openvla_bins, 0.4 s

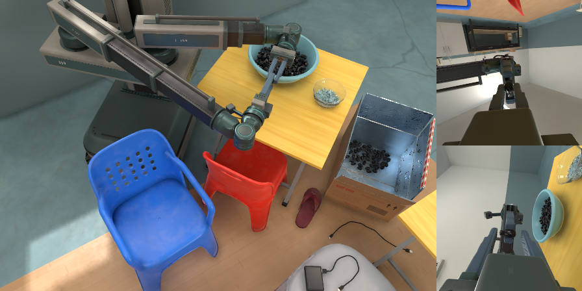R 172 -208 1199, 40 -77 50, -1 55 84, 44. L 180 -221 1209, -37 77 -52, 93 32 -19, 16. Camera 1693, 2 -55 -84

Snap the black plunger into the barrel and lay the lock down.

130 125 130 127 128 128 13 128 128 128 128 128 128 34
